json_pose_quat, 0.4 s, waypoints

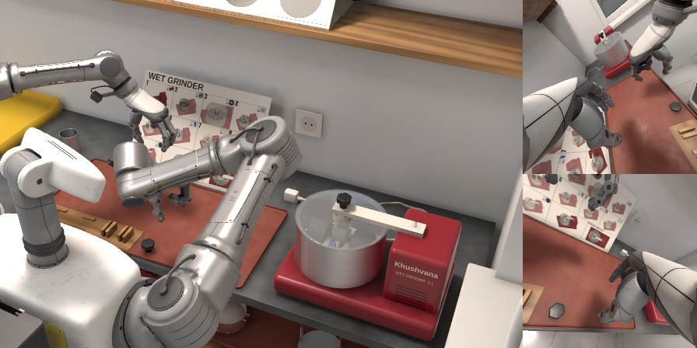R 533 96 154, -1 -2 -100, 96 -27 0, 39, tips 12 13 134, 16 89 135, 6 47 80, -11 43 71. L 655 230 238, 0 -1 -100, -22 98 -1, 54, tips 13 -16 134, 26 -85 136, 7 -86 136, -11 -44 71. Base. Camera -503 -682 1197, 72 37 -59, 46 -89 1
{"right": {"position": [0.533, 0.096, 0.154], "rotation": [0.005, 0.798, 0.602, -0.008], "gripper": 0.039, "thumb": [0.012, 0.013, 0.134], "index": [0.016, 0.089, 0.135], "middle": [0.006, 0.047, 0.080], "ring": [-0.011, 0.043, 0.071]}, "left": {"position": [0.655, 0.230, 0.238], "rotation": [0.002, 0.110, -0.994, 0.003], "gripper": 0.054, "thumb": [0.013, -0.016, 0.134], "index": [0.026, -0.085, 0.136], "middle": [0.007, -0.086, 0.136], "ring": [-0.011, -0.044, 0.071]}, "base": [0.000, 0.000, 0.000]}

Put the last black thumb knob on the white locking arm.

{"right": {"position": [0.508, 0.165, 0.067], "rotation": [0.000, 0.746, 0.666, -0.001], "thumb": [0.013, 0.013, 0.134], "index": [0.017, 0.089, 0.135]}, "left": {"position": [0.656, 0.230, 0.238], "thumb": [0.013, -0.015, 0.134], "index": [0.026, -0.086, 0.136]}}
